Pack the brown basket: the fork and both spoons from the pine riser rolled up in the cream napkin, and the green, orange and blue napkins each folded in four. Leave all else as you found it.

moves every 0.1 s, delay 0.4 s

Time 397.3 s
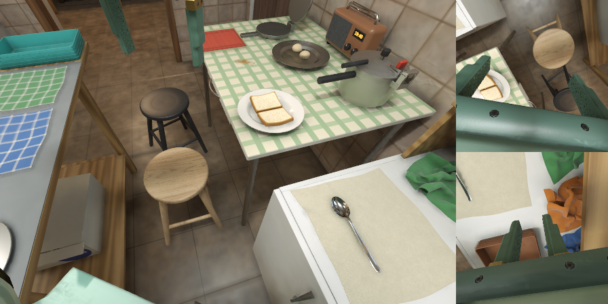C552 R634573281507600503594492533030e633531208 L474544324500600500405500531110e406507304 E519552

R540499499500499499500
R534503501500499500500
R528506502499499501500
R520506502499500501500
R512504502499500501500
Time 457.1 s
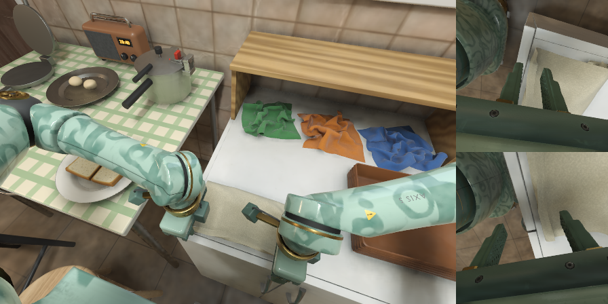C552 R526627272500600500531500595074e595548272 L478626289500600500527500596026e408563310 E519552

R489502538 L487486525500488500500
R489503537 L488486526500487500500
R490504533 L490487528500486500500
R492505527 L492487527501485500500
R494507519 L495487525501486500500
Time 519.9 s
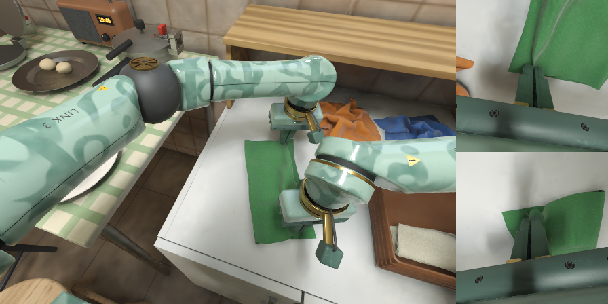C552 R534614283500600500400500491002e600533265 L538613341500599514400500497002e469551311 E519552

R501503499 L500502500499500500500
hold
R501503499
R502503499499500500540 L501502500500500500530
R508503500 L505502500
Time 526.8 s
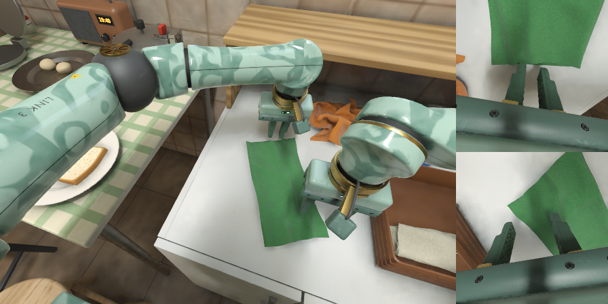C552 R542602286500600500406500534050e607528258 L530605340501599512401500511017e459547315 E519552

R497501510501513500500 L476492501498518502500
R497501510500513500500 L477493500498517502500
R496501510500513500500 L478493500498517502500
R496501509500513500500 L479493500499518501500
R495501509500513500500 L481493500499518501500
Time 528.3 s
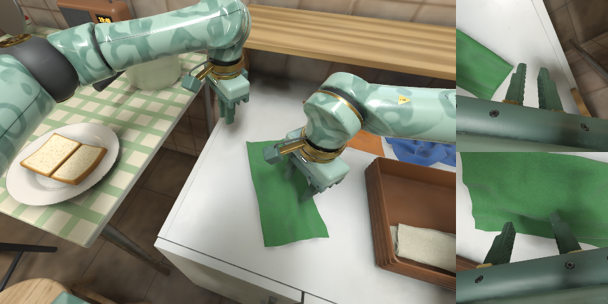C552 R535604302500600499453500588050e597535267 L498593341502600503450498587017e428546316 E519552

R495505506500510500500 L491495498499518501500
R496505504501508500500 L492495499500517501500
R497506504501506499500 L493496498500517500500
R498508503500504500500 L495497497500516500500
R498510501500503500500 L495497498500516500500e498506499
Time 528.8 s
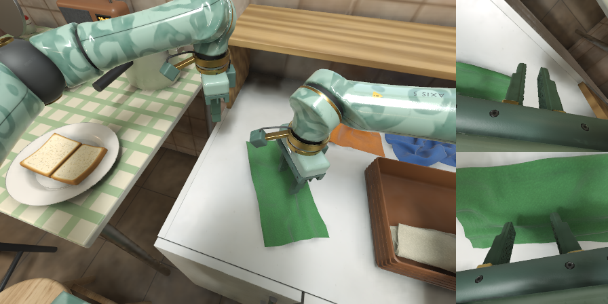C552 R532607307500600499476500597050e592538270 L492590341501600501481500598017e423546315 E519552

R499511500 L496497498500514500500
R500510500500501500500 L497497498500512500500
R500509500500501500500 L498498498500509500500
R500508500 L499498498500507501500
L500499499500505501500
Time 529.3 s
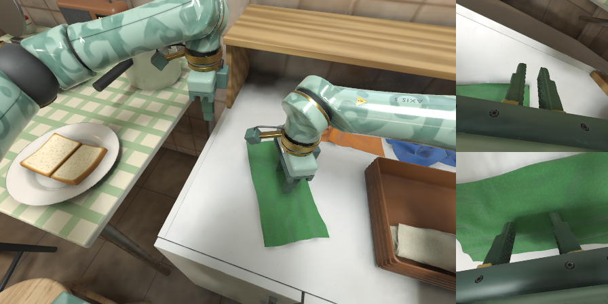C552 R530611309500600499488501599050e590541271 L488588340500600500515500599017e420548315 E519552

L500499500500502500500
R500503500 L500500500
hold
R500502499500500500495
hold
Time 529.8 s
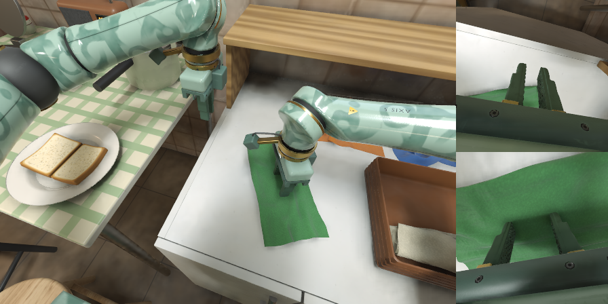C552 R530615310500600500490500599050e590543272 L487588340500600500531500595017e420549315 E519552

R500502500500500500495
hold
R500502499499500500495
hold
R500503499500500500495
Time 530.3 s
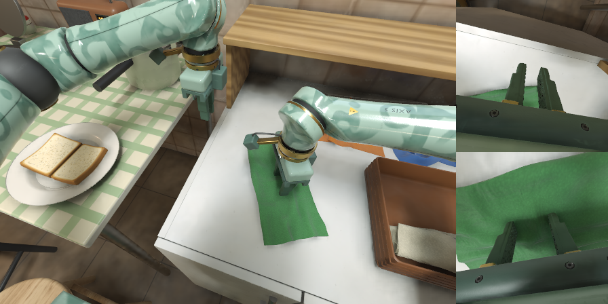C552 R530615310500600500490500599045e590543272 L487588340500600500531500595017e420549315 E519552

hold
R500502499500500500495
hold
R501502499499500500495
hold
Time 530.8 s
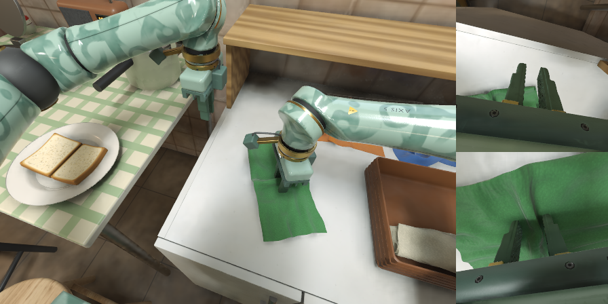C552 R530615310500600500490500599030e590543272 L487588340500600500531500595017e420549315 E519552

R500503499500500500495
hold
R500502499500499500495
hold
R500503499499500500497
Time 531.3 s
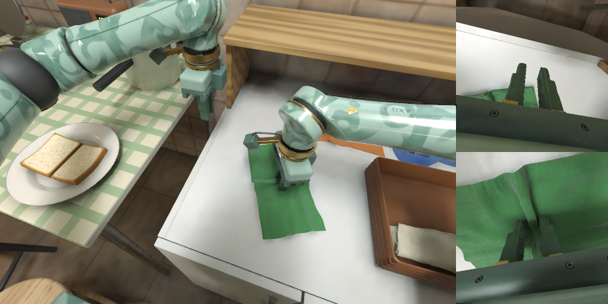C552 R530615310500600500490500600021e590543272 L487588340500600500531500595017e420549315 E519552

hold
R501502499500500500497
hold
hold
hold
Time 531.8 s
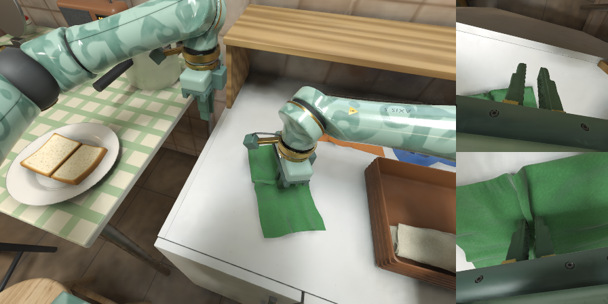C552 R530615310500600500490500599010e589543272 L487588340500600500531500595017e420549315 E519552

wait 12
R500498499
R500493499
R500488500
R500486499500500500497
R500486499
R500485500
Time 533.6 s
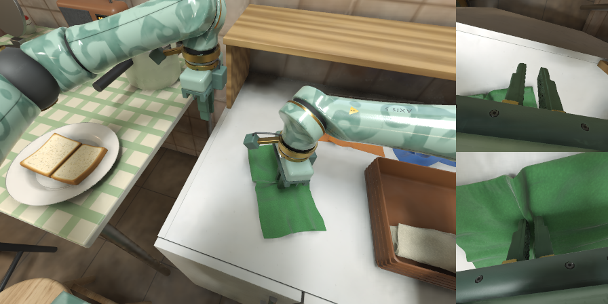C552 R530615310500600500490500599008e590543271 L487588340500600500531500595017e420549314 E519552

R500481500
R500477499
R500474500
R500474500
R500473500
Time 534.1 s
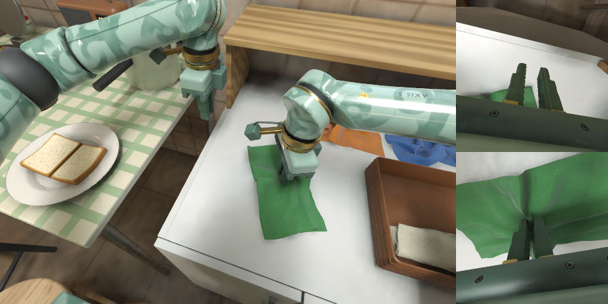C552 R530607310500600500490500599008e590539271 L487588340500600500531500595017e420549314 E519552

R500474500
R500474499
R500474499
R500473500
R500474500500498500500
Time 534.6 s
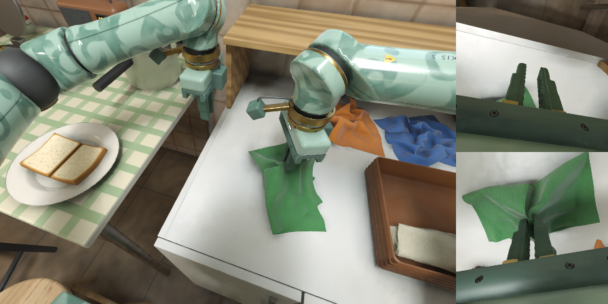C552 R530594310500600500490500599008e591531270 L487588340500600500531500595017e420549314 E519552

R501474500500495500500e500489497
R503475500500494500500e500489497
R503480500500494500500
R502485500500495499500
R501492499
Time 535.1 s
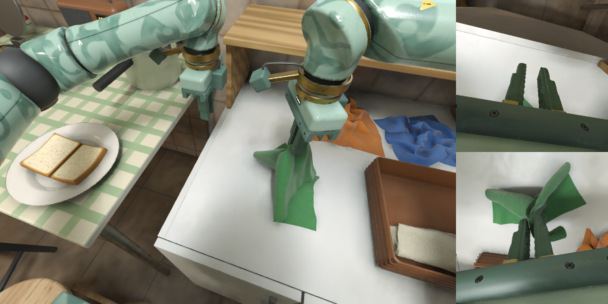C552 R530580310500600500487500599008e590523269 L487588340500600500531500595017e420549314 E519552

R500497499500499500500
hold
hold
hold
hold
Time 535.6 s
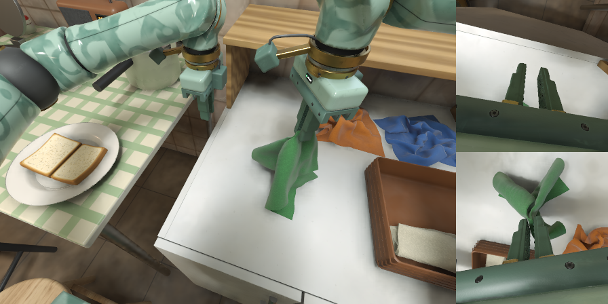C552 R531572310500600500480500598008e590517268 L487588340500600500531500595017e420549314 E519552

hold
hold
hold
hold
hold
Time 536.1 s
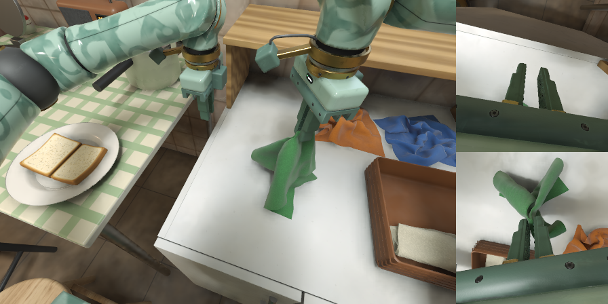C552 R531572310500600500479500598008e590518267 L487588340500600500531500595017e420549314 E519552

R495503499
R490508499500499500500
R484513499500498500500
R480517499500498500500
R480520499500498500500
R481522499
R482524498500498500500
R484525498
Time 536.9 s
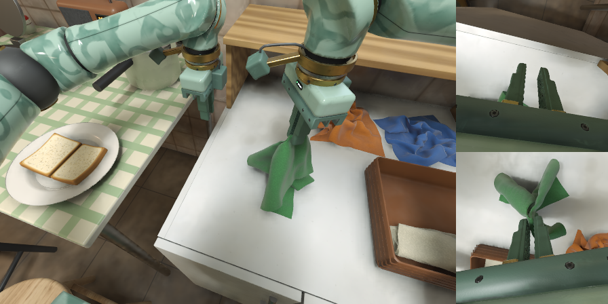C552 R527576310500600500478500598008e588519269 L487588340500600500531500595017e420549314 E519552

R486526498500499500500
R487527498500499500500
R489527498500498501500
R491525498
R494519499
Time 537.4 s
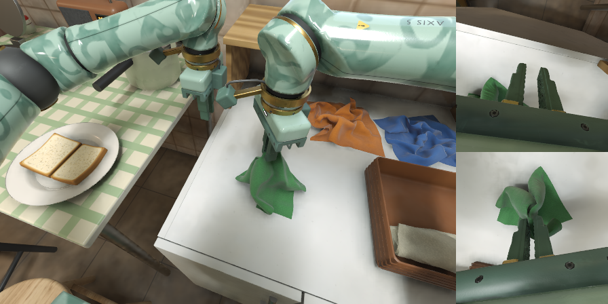C552 R517588309500600499475501597008e581527274 L487588340500600500531500595017e420549314 E519552

R496514499
R498507499
hold
hold
R500499500500500500526
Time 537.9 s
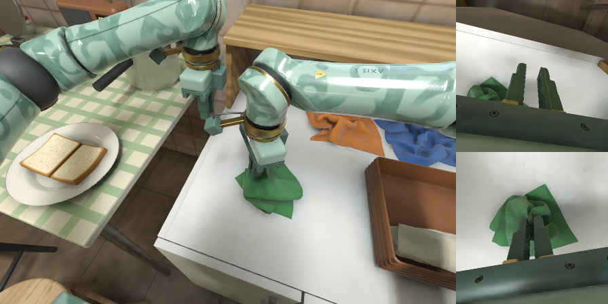C552 R512601309500600499473501596008e577535277 L487588340500600500531500595017e420549314 E519552

hold
R500499499
hold
hold
hold
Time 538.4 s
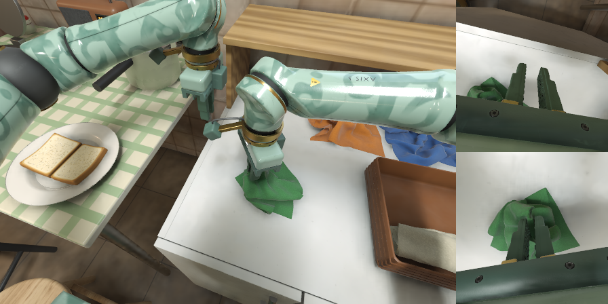C552 R512603309500600499473500596010e576536277 L487588340500600500531500595017e420549314 E519552

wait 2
R500493500501498500500 L501500500500496500516
R500487499501496499500 L502501501500491500500
R501481498500495499500 L503501501500486500500
R501479497500493500500 L503502501500483500500
R502485497500492500500 L504502501500482500500
